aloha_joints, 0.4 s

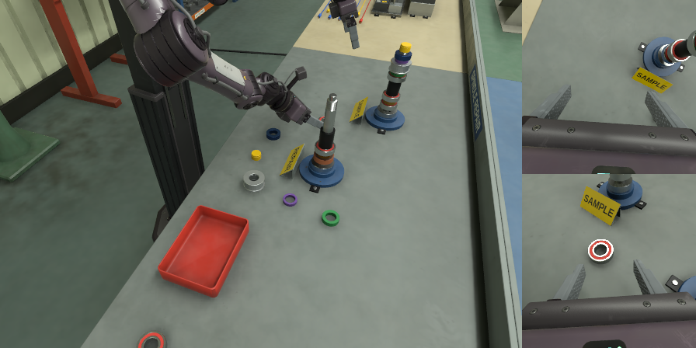R joints 45 19 -119 83 19 -26 -118, 374 104 878, 46 61 -64, 80 -60 0, 71. L joints -18 -1 9 122 49 -83 -28, 380 365 1020, 30 17 -94, 50 -87 0, 110. Torso joints 945. Base. Camera 648 -691 1477, -35 61 -71, 88 48 -1
[-0.306, -0.023, 0.161, 2.123, 0.852, -1.443, -0.497, 1.00, 0.781, 0.325, -2.081, 1.446, 0.339, -0.462, -2.054, 0.64, 0.945, 0.000, 0.000, 0.000]

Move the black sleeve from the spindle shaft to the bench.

[-0.305, -0.022, 0.162, 2.122, 0.852, -1.443, -0.497, 1.00, 0.897, 0.623, -2.136, 1.730, 0.365, -0.416, -2.112, 0.48, 0.945, 0.000, 0.000, 0.000]
